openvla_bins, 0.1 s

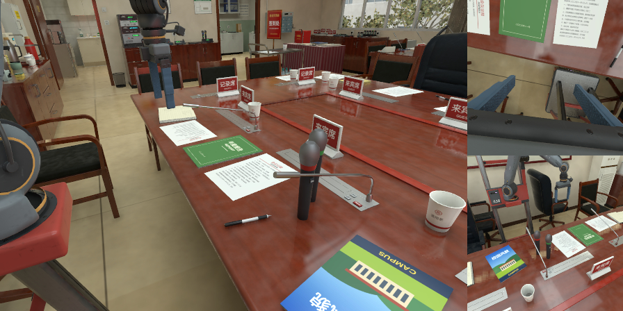R -222 -180 857, 4 89 46, 49 39 -78, 128. Camera 516, -3 -89 -45

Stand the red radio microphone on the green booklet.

141 125 117 131 119 122 255
